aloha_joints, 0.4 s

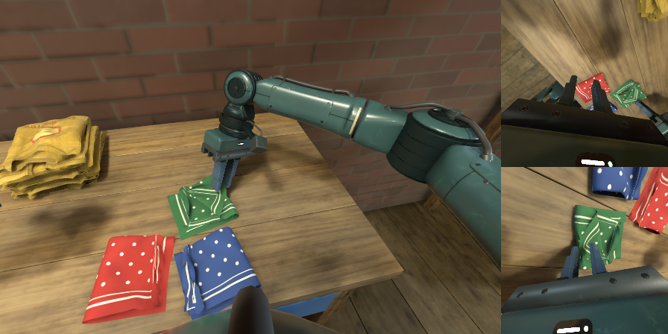R joints 85 6 -84 69 105 -87 17, 463 65 864, -27 26 -93, -65 66 37, 20. L joints 97 91 -64 131 112 -109 -78, 281 348 1000, 7 -5 -100, 83 -55 9, 29. Torso joints 292. Base. Head 0 42. Camera 113 0 1227, 74 0 -67, 0 -100 0
[1.690, 1.580, -1.117, 2.291, 1.956, -1.904, -1.359, 0.26, 1.486, 0.112, -1.470, 1.199, 1.826, -1.519, 0.304, 0.18, 0.292, 0.000, 0.000, 0.000, 0.001, 0.733]

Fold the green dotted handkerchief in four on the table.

[1.690, 1.580, -1.116, 2.291, 1.956, -1.905, -1.359, 0.26, 1.484, 0.115, -1.470, 1.206, 1.823, -1.513, 0.317, 0.14, 0.292, 0.000, 0.000, 0.000, 0.001, 0.736]
